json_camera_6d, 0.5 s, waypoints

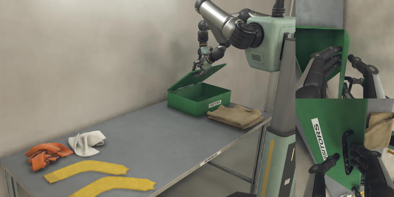R 417 -236 2149, 9 97 22, 66 11 -74, 25, tips 0 -22 145, 23 20 147, 0 21 147, -23 20 146. L 330 -187 2027, -50 43 75, -45 -87 20, 15, tips 0 17 145, 23 -15 146, 0 -15 146, -23 -16 146. Base. Camera 814, 2 -94 -34
{"right": {"position": [0.417, -0.236, 2.149], "rotation": [0.745, -0.213, 0.632, 0.661, 0.110, -0.742], "gripper": 0.025, "thumb": [0.000, -0.022, 0.145], "index": [0.023, 0.020, 0.147], "middle": [0.000, 0.021, 0.147], "ring": [-0.023, 0.020, 0.146]}, "left": {"position": [0.330, -0.187, 2.027], "rotation": [-0.738, 0.233, -0.633, -0.449, -0.870, 0.203], "gripper": 0.015, "thumb": [0.000, 0.017, 0.145], "index": [0.023, -0.015, 0.146], "middle": [0.000, -0.015, 0.146], "ring": [-0.023, -0.016, 0.146]}, "base": [0.000, 0.000, 0.000]}

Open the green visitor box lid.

{"right": {"position": [0.417, -0.251, 2.144], "rotation": [0.744, -0.211, 0.633, 0.666, 0.159, -0.729], "gripper": 0.027, "thumb": [0.000, -0.023, 0.145], "index": [0.023, 0.021, 0.146], "middle": [0.000, 0.022, 0.147], "ring": [-0.023, 0.021, 0.146]}, "left": {"position": [0.330, -0.188, 2.027], "rotation": [-0.738, 0.233, -0.633, -0.449, -0.870, 0.203], "gripper": 0.014, "thumb": [0.000, 0.018, 0.145], "index": [0.023, -0.015, 0.146], "middle": [0.000, -0.014, 0.146], "ring": [-0.023, -0.014, 0.146]}, "base": [0.000, 0.000, 0.000]}
